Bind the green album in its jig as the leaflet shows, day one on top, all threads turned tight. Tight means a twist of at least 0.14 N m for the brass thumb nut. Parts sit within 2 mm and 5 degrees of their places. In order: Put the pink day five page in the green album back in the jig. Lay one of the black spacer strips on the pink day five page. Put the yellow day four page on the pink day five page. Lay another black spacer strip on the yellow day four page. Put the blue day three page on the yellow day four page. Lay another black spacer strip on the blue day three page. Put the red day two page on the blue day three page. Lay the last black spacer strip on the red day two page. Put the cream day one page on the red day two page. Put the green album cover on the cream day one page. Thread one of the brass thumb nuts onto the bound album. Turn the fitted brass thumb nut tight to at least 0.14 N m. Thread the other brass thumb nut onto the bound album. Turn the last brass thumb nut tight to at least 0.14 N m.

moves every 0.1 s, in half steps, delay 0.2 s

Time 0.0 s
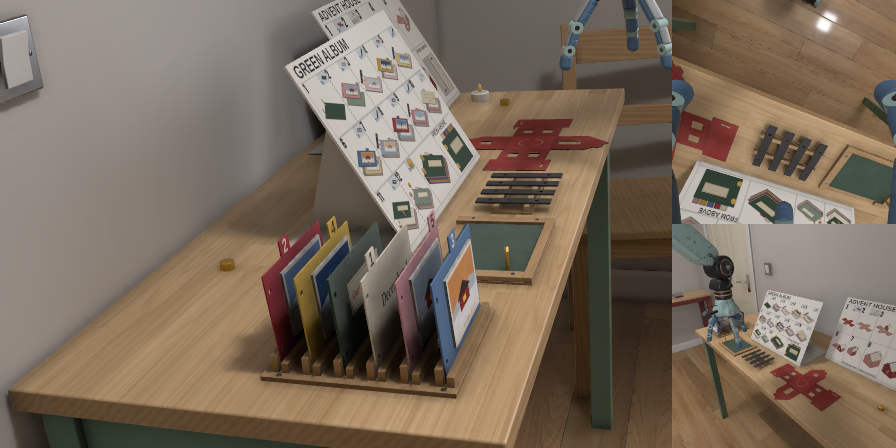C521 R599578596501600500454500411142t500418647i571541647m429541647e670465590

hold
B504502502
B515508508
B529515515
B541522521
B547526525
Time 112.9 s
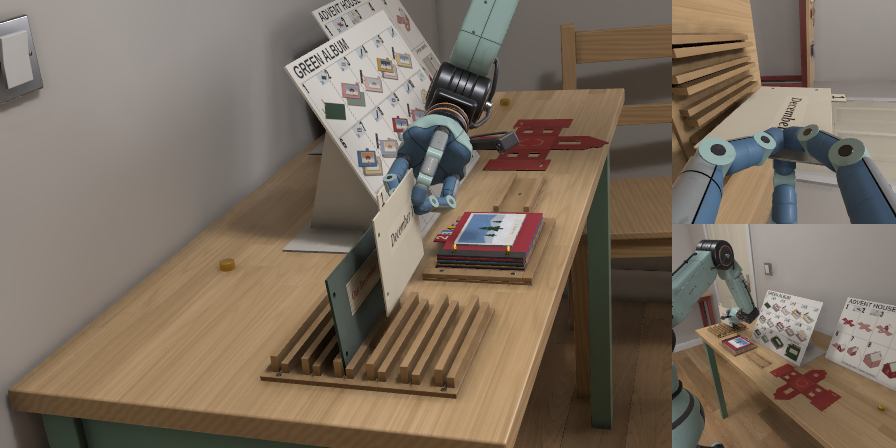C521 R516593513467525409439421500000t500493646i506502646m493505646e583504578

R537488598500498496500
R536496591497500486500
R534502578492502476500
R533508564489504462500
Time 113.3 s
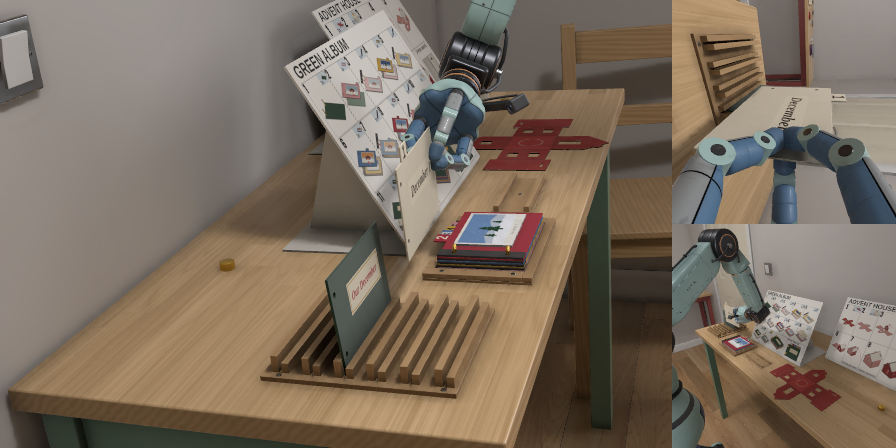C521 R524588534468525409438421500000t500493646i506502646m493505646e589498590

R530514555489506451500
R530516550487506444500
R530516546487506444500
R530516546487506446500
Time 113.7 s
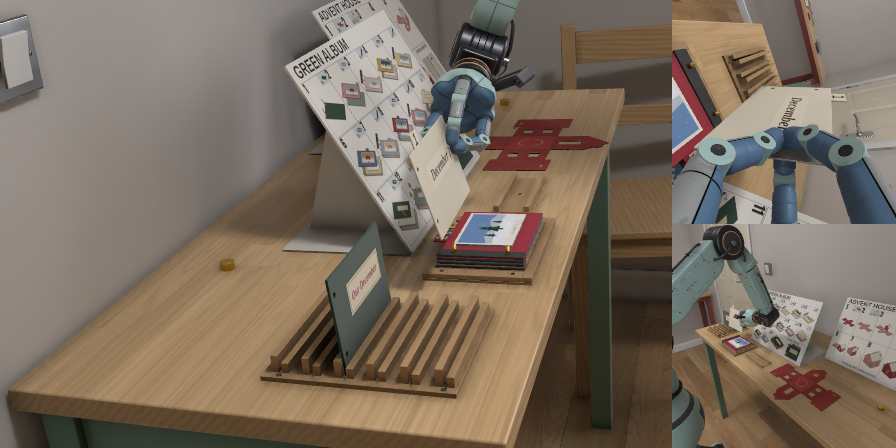C521 R531590549472527408420441507000t500493646i506502646m493505646e591497598

R530516546487506446500
R529518548487508444500
R531518548487508444500
R531516548487506444500
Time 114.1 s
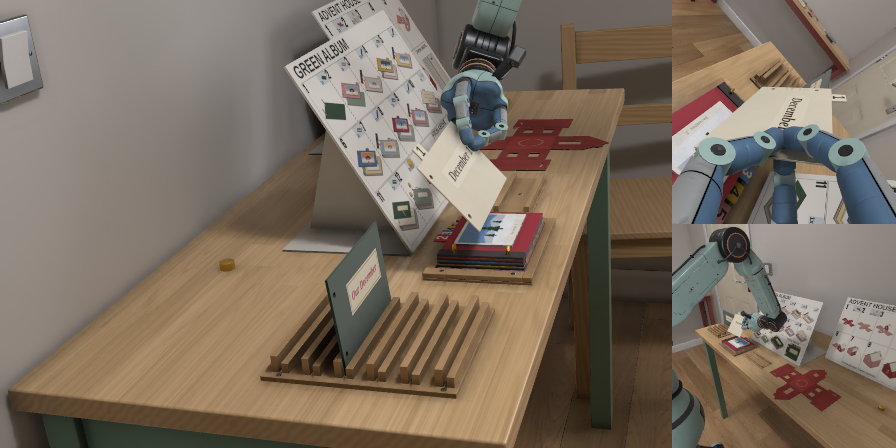C521 R538593559479528406403480516000t500493646i506502646m493505646e591499605

R531516546486506443500
R528518543487506446500
R524520537489506451500
R519526524492504460500
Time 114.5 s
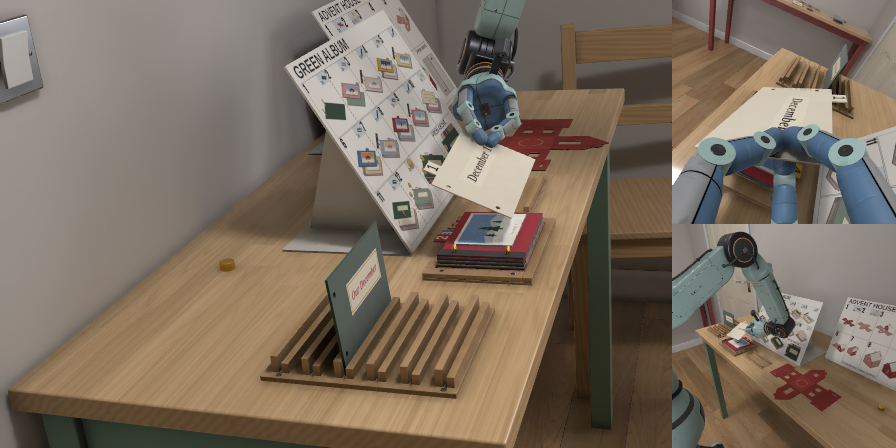C521 R544596568484527405404518521000t500493646i506502646m493505646e591503612

R510528508493504474500
R501530496497502486500
R496526488
R495514490
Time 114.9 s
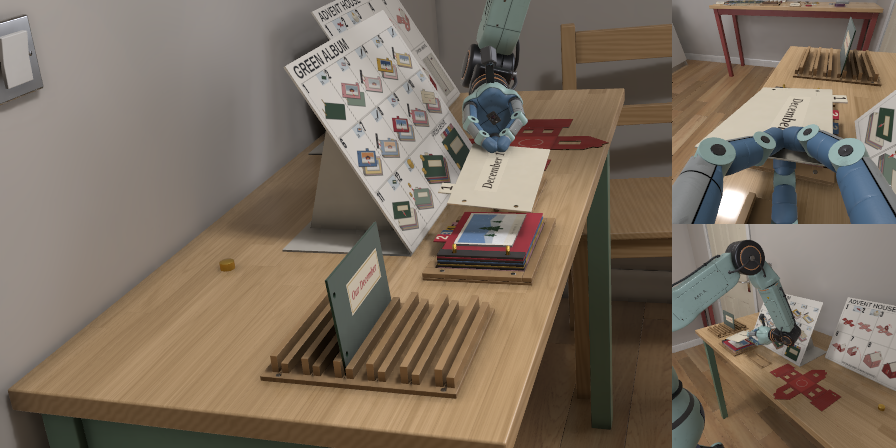C521 R549602575489523403417552522000t500493646i506502646m493505646e589509617

hold
R500500500
hold
R500500496
R492502477501502498500
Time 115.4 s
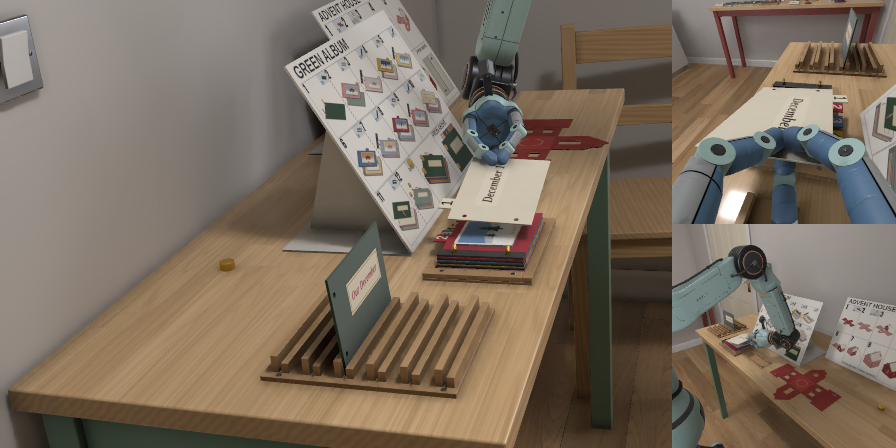C521 R548605573489523403418554522000t500493646i506502646m493505646e587512616

R482504457500502496500
R481504454500500494500
R485502460500500494500
R488500470
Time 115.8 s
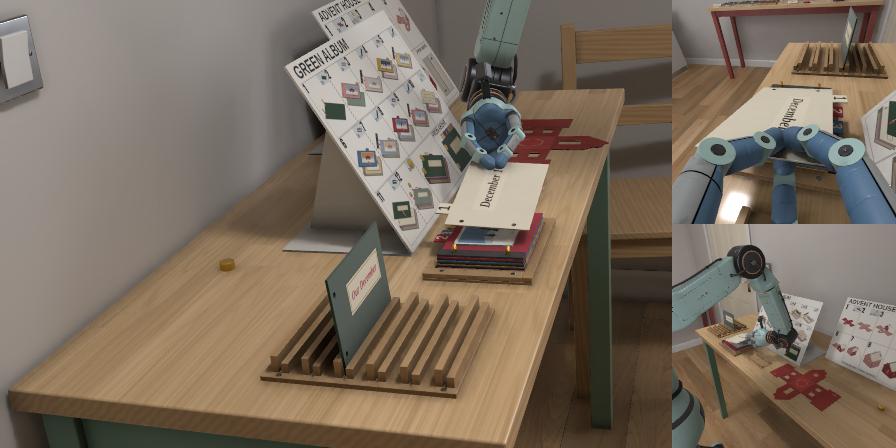C521 R546606568489523403419555523000t500493646i506502646m493505646e586512613

R491502479501502498500
R494504487
R497504492
R498506495
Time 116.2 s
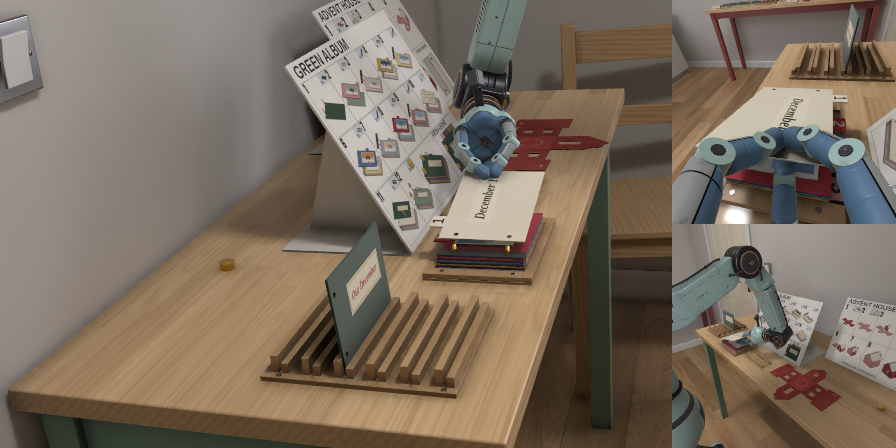C521 R544606562490524403421557523000t500493646i506502646m493505646e584512609

R498506495
R500506496
R501508498
R500510500
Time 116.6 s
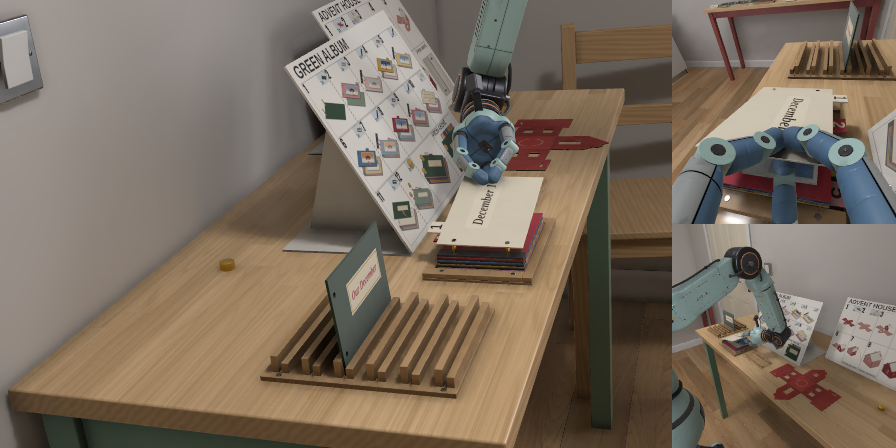C521 R543607560489524404421557523000t500493646i506502646m493505646e584513608

R499508502
R500506500
hold
hold
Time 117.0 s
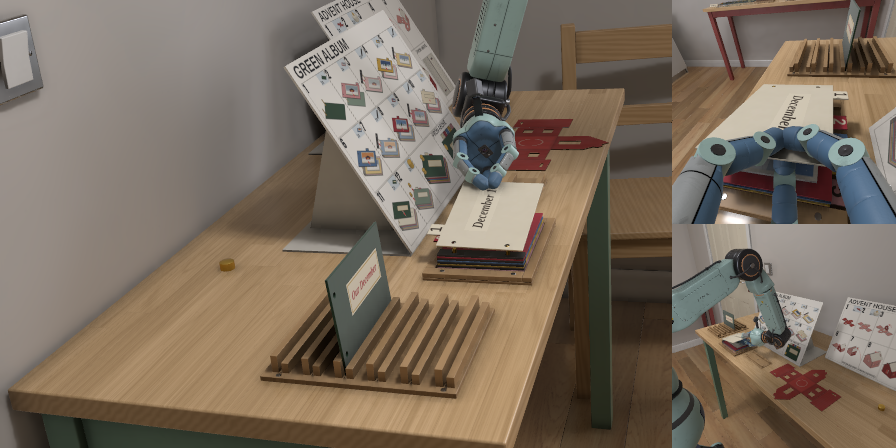C521 R543609560489524404421557523000t500493646i506502646m493505646e583514609

hold
Rt500510494i487493491m514491491
Rt500500499i499500500m501500500
Rt500498500i502501500m498501500
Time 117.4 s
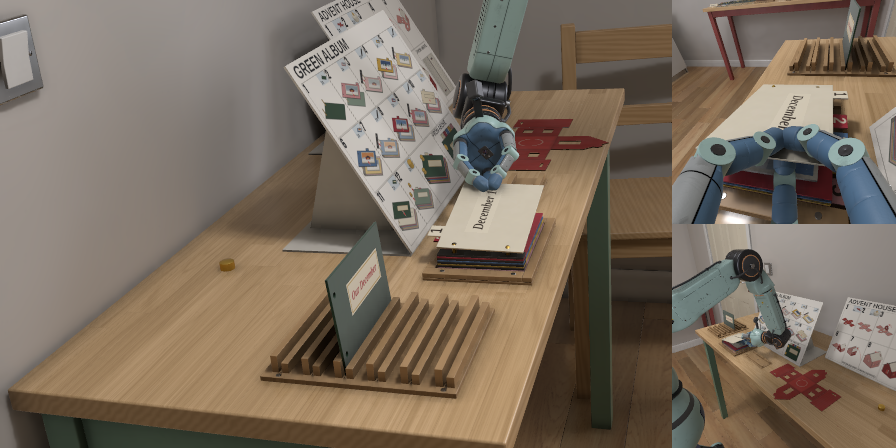C521 R543610560489524404421557523000t500493646i506502646m493505646e583514609

Rt500496500i503502500m497502500
Rt500491500i508506500m492504499
Rt500490500i510507500m490505499
Ri508506500m493503499
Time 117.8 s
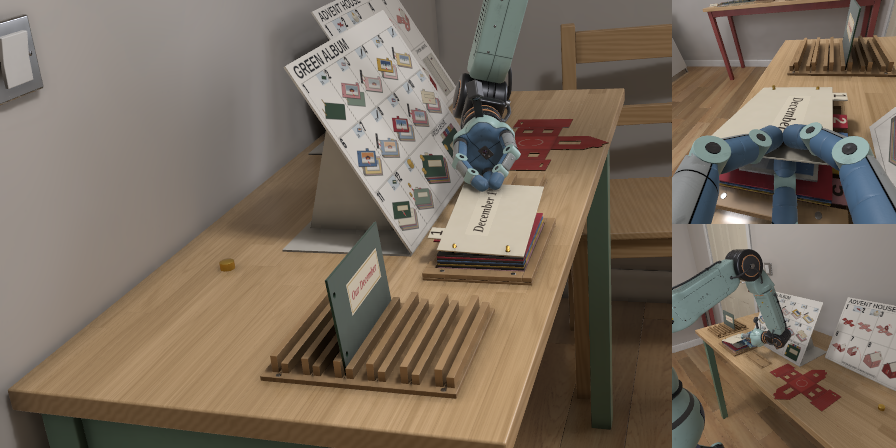C521 R543610560489524404421557523005t500490646i509503646m490507647e583514609

Rm497501500
hold
hold
hold
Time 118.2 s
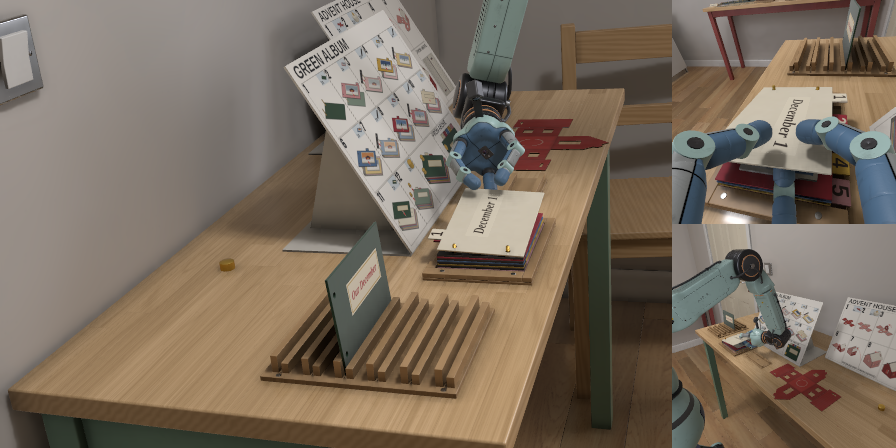C521 R543610560489524404421557523024t500481646i517510646m482511646e583514609

hold
R498502499503500499500
R498500499507500498500
R499498497515498499500
R500498494522498498500
R498500493528498494500
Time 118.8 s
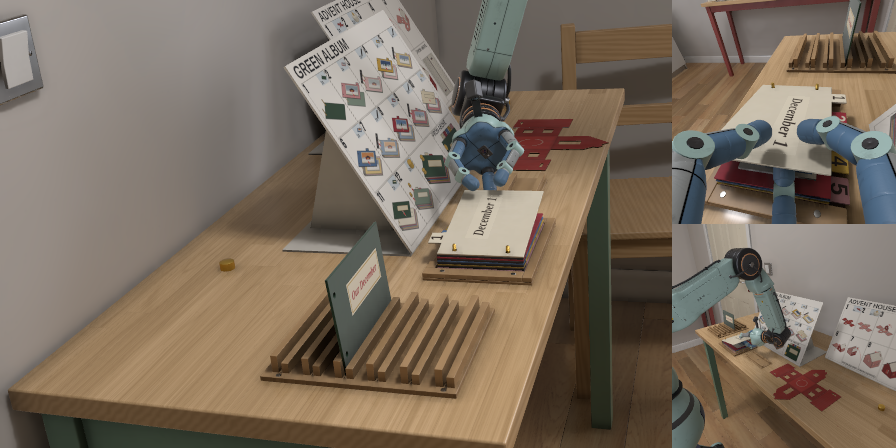C521 R543610560490528405422557525024t500481646i518510646m482510647e583513608

R498502493531500493500
R499504497531500493500
R500504504527500491500
R502502511523500492500
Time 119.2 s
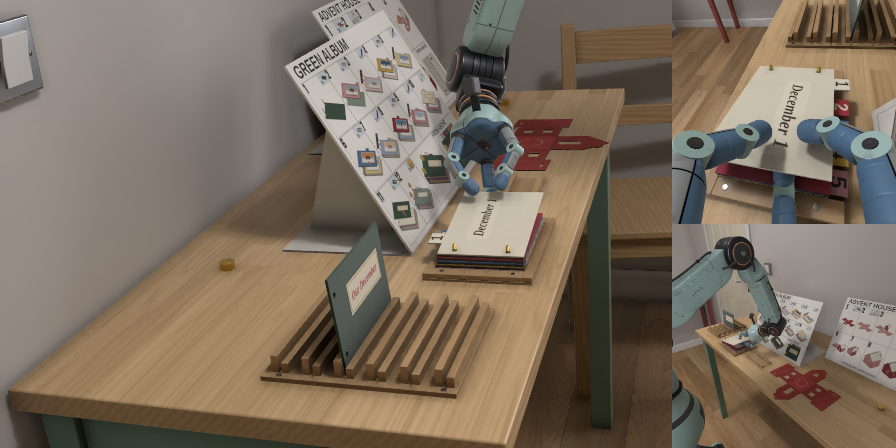C521 R543611559492545411423554534024t500480646i518510646m482510647e586505603

R506502517518500492500
R507502520516500493500
R508500518512500496500
R504500512507500498500
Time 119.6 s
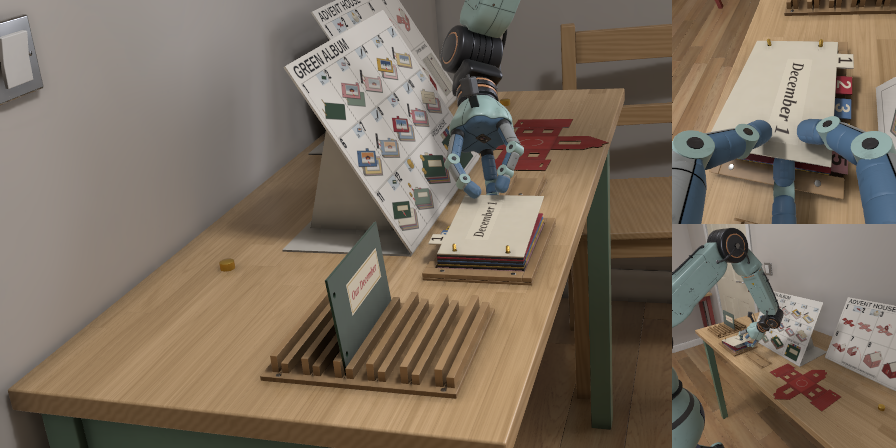C521 R544612561495560420427552544024t500480646i518510646m482510647e590499600

R502500505
hold
hold
R502484505
R502470507501498503500t500503500i497498500m503498500
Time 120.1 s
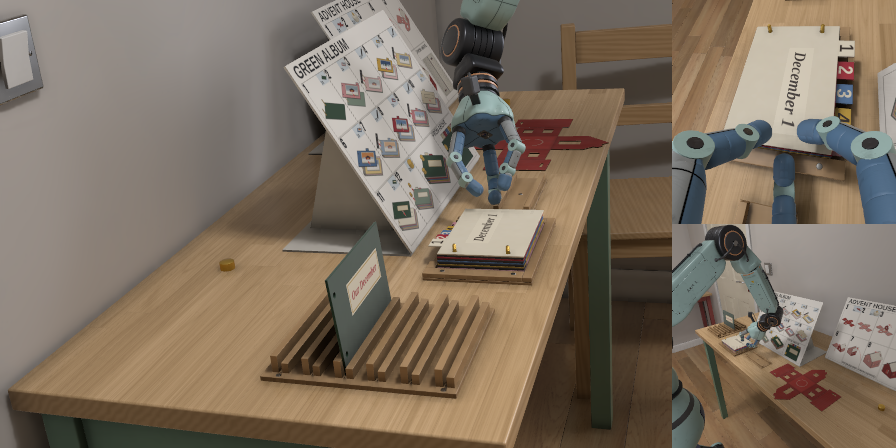C521 R545612564496565424428551547024t500480646i518510646m482510647e591497600

R496466499499494513500t500506498i492495497m509495496
R487472484500492523500t500502500i497498500m503498500
R474482468500488534500t500508497i489494495m511494495
R464490454499484542500t500498501i502501501m498501501
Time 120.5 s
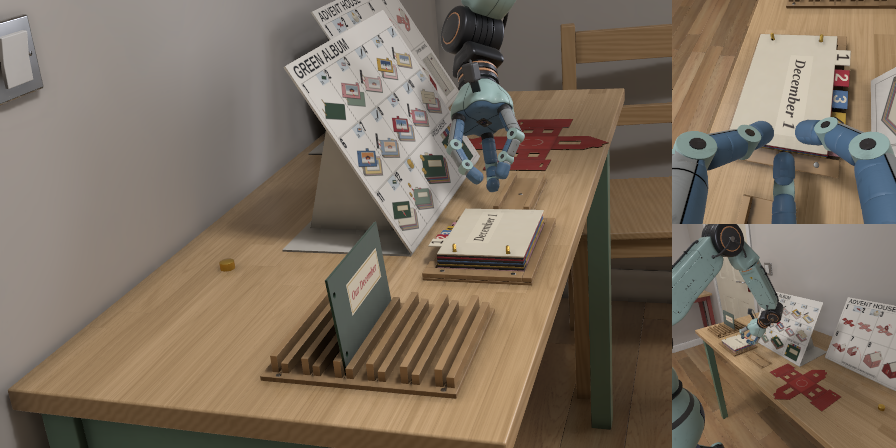C521 R545608565496565424426549546021t500482646i516509646m484509646e594494600

R461496446498482549500t500506498i492495496m508495496
R461498446498482551500t500496502i505503503m495503503
R461498446498482551500
R461498446498484549500
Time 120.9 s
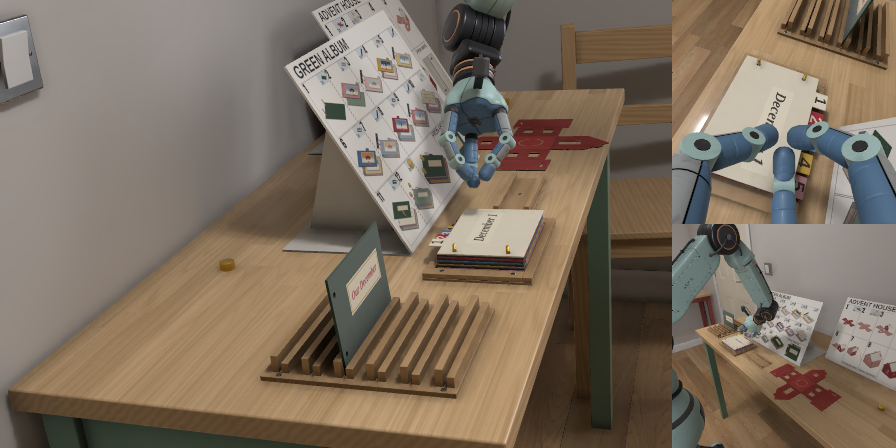C521 R537604555485561422409523536008t500486645i510506644m490506644e594493596

R461498446498484549500
R461496446498482551500
R461498446498482551500
R461498446498482549500
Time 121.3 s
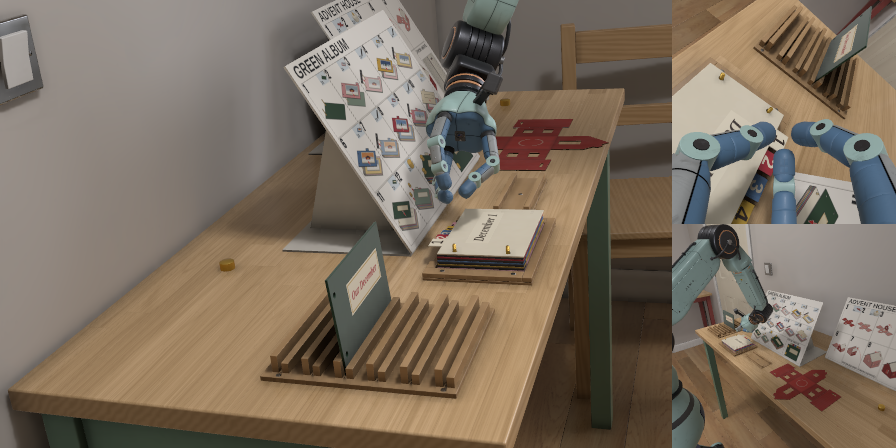C521 R528604543474552419403488523016t500484646i514508646m487508646e590496591

R461498446498482551500
R461498446498482551500
R461498446497484548500
R460498448497484548500
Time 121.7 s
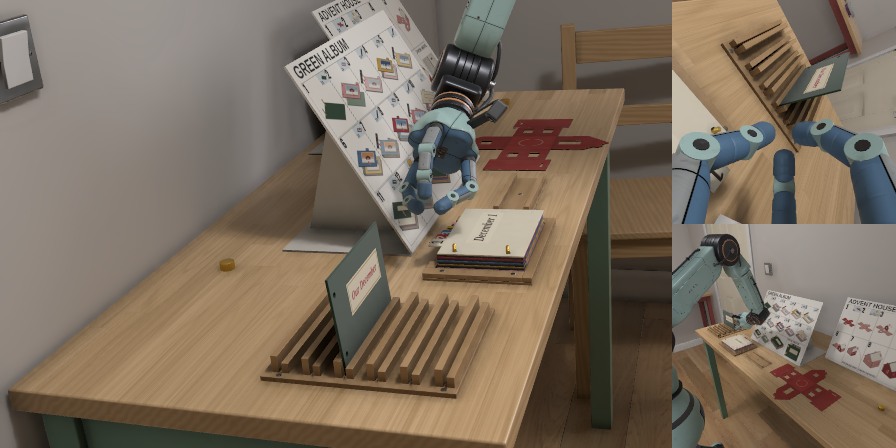C521 R519603531469540414412453510016t500483646i514508646m486508646e584503586

R464502450498486540500
R469506452499490530500
R478510457499494519500
R488512470
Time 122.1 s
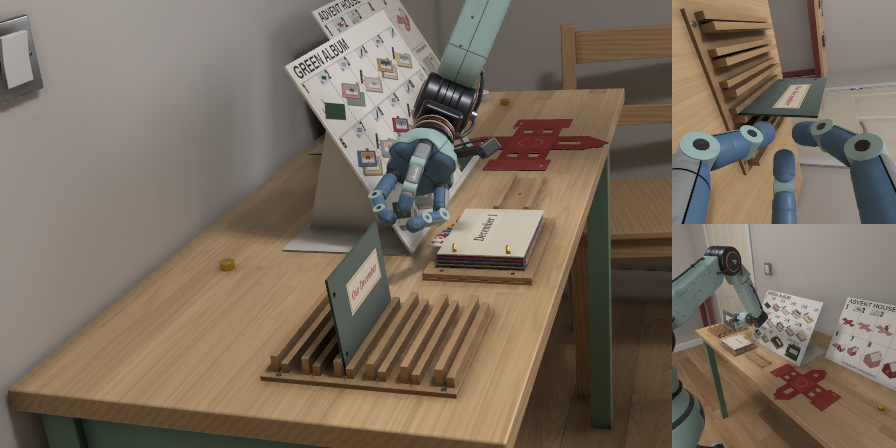C521 R512602521468529410430428502016t500483646i514508646m486508646e579512581

R495508485
R497502497
hold
hold
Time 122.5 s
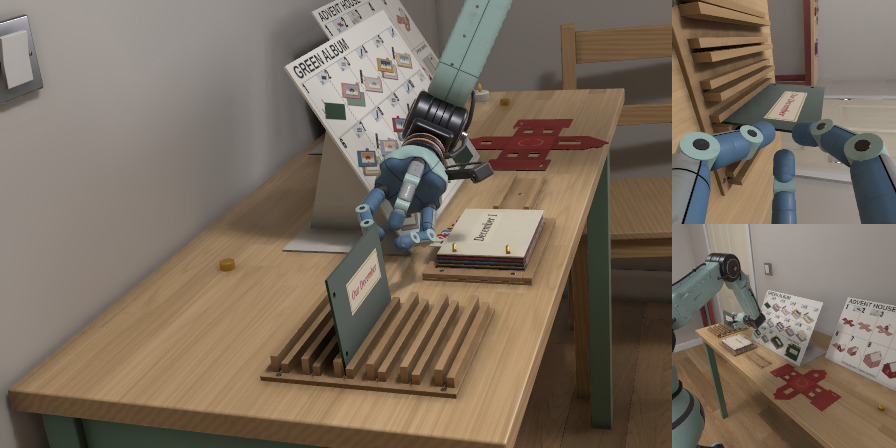C521 R507604513469525408439421500016t500483646i514508646m486508646e576517577

R497502490
R495504481
R492506476
R491508473
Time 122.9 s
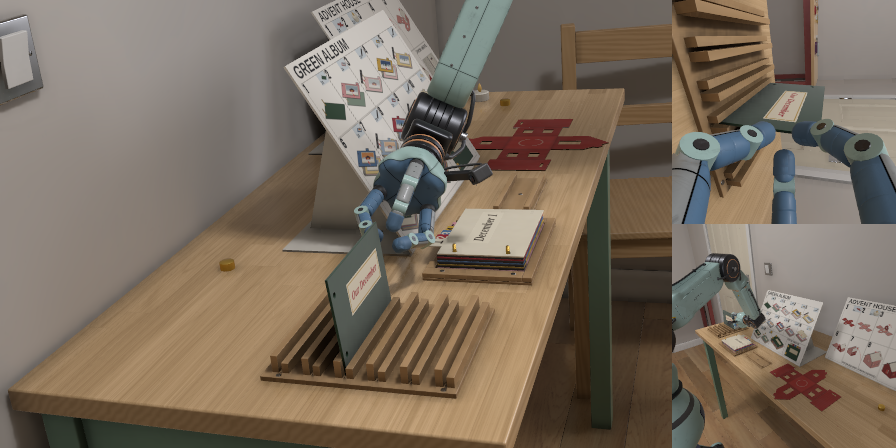C521 R507604512468525408439421500016t500483646i514508646m486508646e576517577

R493508474
R492506476
R493504480
R494506483
